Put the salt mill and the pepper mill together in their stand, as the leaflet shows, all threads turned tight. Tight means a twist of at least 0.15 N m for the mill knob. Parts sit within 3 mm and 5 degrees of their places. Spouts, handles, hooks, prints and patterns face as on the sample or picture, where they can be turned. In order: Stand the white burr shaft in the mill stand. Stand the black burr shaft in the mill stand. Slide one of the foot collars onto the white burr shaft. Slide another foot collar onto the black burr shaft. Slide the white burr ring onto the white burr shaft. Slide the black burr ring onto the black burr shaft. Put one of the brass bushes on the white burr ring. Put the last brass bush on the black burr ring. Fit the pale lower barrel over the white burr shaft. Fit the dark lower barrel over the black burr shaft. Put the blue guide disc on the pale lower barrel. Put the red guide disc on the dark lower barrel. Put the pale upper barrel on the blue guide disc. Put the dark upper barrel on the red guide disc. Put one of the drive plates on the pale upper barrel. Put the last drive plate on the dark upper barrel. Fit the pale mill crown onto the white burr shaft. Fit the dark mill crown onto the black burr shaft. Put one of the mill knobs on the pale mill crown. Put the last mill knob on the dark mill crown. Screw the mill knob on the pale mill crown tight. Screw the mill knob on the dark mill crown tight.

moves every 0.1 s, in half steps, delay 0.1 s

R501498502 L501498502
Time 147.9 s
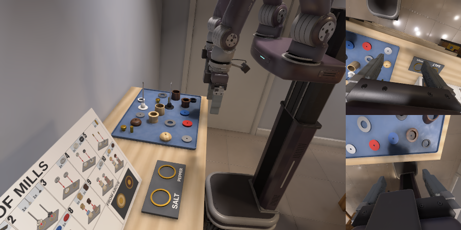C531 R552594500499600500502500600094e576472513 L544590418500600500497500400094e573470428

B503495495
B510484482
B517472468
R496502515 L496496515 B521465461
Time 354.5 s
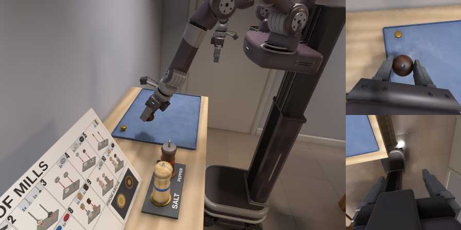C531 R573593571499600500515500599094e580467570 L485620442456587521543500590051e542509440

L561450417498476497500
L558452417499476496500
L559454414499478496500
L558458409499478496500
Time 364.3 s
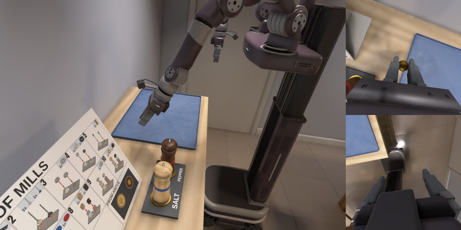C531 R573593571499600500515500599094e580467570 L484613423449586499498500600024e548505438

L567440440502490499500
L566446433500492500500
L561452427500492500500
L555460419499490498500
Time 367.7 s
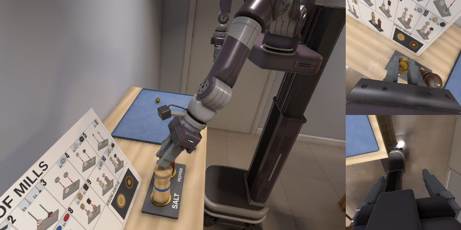C531 R573593571499600500515500599094e580467570 L502604360451586491481500598024e562505404

hold
hold
L507488503
L516476506
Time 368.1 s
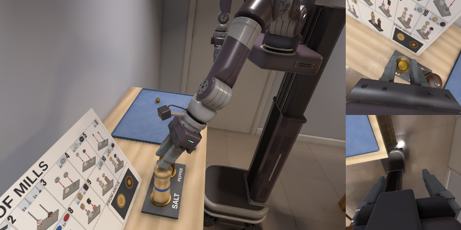C531 R573593571499600500515500599094e580467570 L502604360451587491481500598034e562504404

L530456518
L544434537
L541428561500504500500
L531440588502508499500
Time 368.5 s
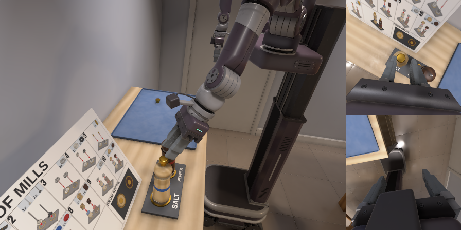C531 R573593571499600500515500599094e580467570 L508593365450586490481500598034e566489408

L515462607502514499500
L499482616502522499500
L491498617502528499500
L486510621502530499500
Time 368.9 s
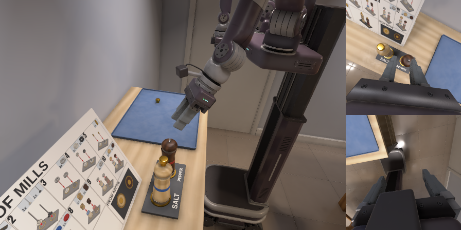C531 R573593571499600500515500599094e580467570 L511586384450586495490500600034e567480417

L483516618500532500500
L483520618501532502500
L482524619503532500500
L481528614502532499500
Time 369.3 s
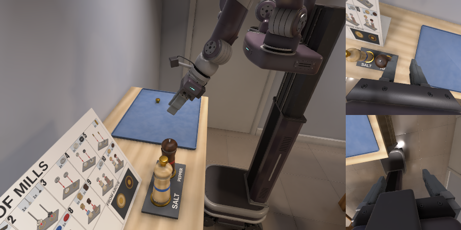C531 R573593571499600500515500599094e580467570 L506590412450586507515500599034e562481430

L479530616500534500500
L481532614501532502500
L481534614501532502500
L483534610501532502500
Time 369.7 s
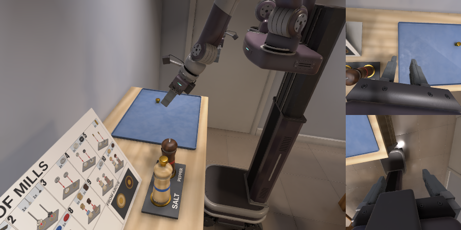C531 R573593571499600500515500599094e580467570 L502597436454587519538500593034e556486440

L484536612501532502505
L484538612501532502500
L486538611500532500500
L486538608500532500500
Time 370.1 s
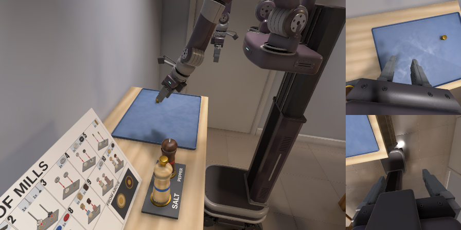C531 R573593571499600500515500599094e580467570 L498606460459587529558501581039e549494451

L486538608501532502500
L488540610501532502500
L489540609501530502500
L489540609501530502500
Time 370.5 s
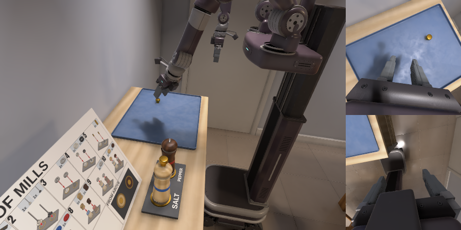C531 R573593572499600500515500599094e580467570 L495613481466587536574501567039e544501460

L490540606500528500500
L491542607500522500500
L493540603501514502500
L493536593501508502500
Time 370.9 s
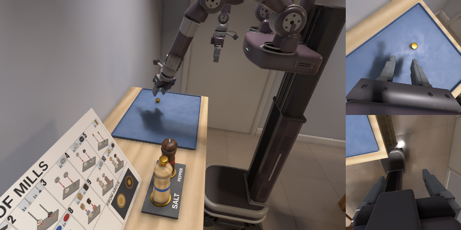C531 R573593572499600500515500599094e580467570 L492624507475587542586501551039e539514477

L494530578
L496520552
L498510528
hold
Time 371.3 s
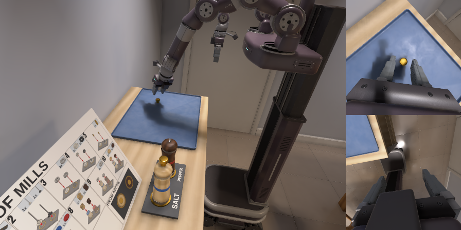C531 R573593572499600500515500599094e580467570 L491630521476587543588501548039e539520485

hold
L502498499
hold
L502508499
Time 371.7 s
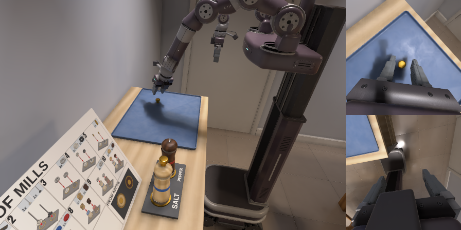C531 R573593572499600500515500599094e580467570 L491630522475587543587501549039e539520486

L502528499503500500500
L502542499
L503548498
L503540498500498500500
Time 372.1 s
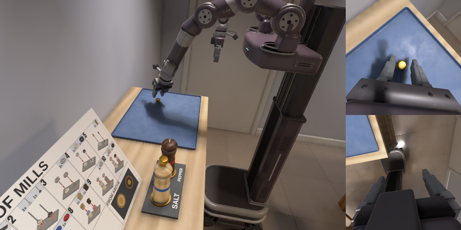C531 R573593572499600500515500599094e580467570 L491636522475586544588500548039e539526485

L502524499
hold
L503500498
L502498499
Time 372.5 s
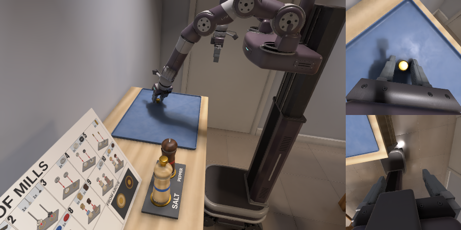C531 R573593572499600500515500599094e580467570 L491642522475586544587500549039e539532485

hold
L502498499500500500461
L502500499
hold
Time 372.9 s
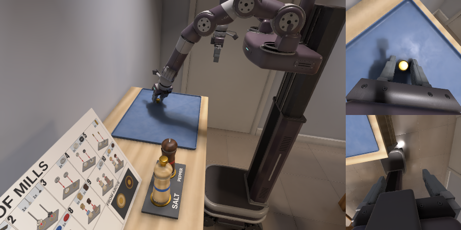C531 R573593572499600500515500599094e580467570 L491642522475586544587500549025e539532485

hold
hold
hold
L505486489
L509472474
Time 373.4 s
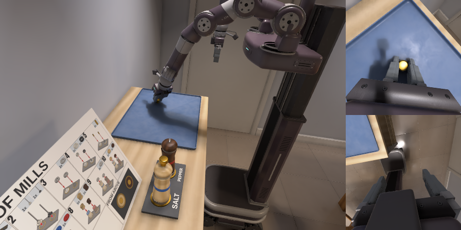C531 R573593572499600500515500599094e580467570 L491642522475586544587500549024e539531485

L513458446500498500500
L519452420500496500500
L522450403500488500500
L521456399499480498500
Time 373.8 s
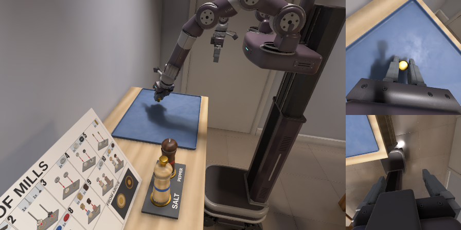C531 R573593572499600500515500599094e580467570 L493633509473586544586501552024e540520475

L520460394499474498500
L520464394499472498500
L521464392500472500500
L520466390500470500500
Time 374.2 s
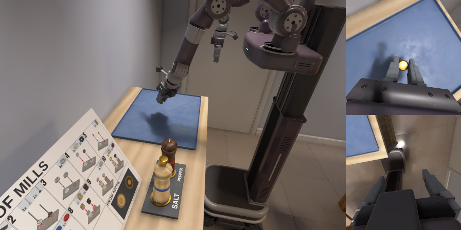C531 R573593572499600500515500599094e580467570 L497625489467586538576500565024e544512465

L521466389499470498500
L521468389499470498500
L520468390499470498500
L521470392499470498500
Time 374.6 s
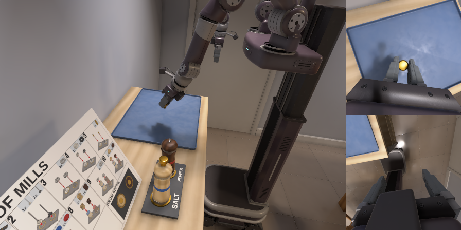C531 R573593571499600500515500599094e580467570 L501618462459586529558500582024e552503449

L521470392500470500500
L520470390500470500500
L520470390499470498500
L521470389499468498500
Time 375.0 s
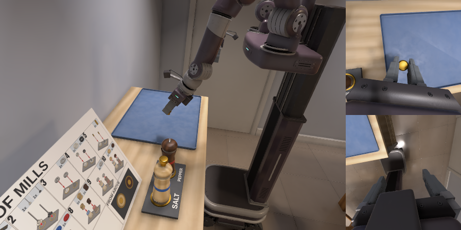C531 R573593571499600500515500599094e580467570 L505612441454586521541499591024e556498439

L521470389498468501500
L521470389498470501500
L522470386499472498500
L522472390499476498500
